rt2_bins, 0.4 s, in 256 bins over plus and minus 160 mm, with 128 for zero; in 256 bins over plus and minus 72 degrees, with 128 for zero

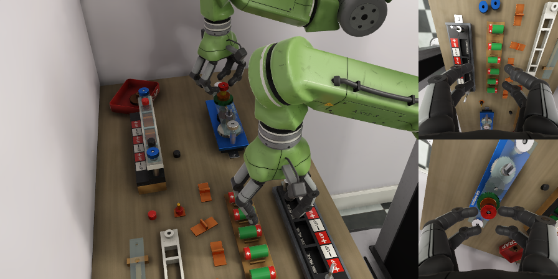R 433 -258 105, 0 0 -100, 87 49 0, 31, tips 19 -23 130, 18 23 130, -18 20 129, -18 -20 129. L 426 165 150, 0 0 -100, 100 0 0, 55, tips 18 36 146, 18 -36 146, -18 -36 147, -18 36 146. Base. Camera 587 585 683, -11 -74 -66, -98 17 -3

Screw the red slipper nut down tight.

0 135 139 128 128 128 216 197 128 128 128 128 128 128 128 128 128 128 128 128 128 128 128 128 128 128 142 128 128 128 128 128 128 128 128 128 128 128 128 128 128 128
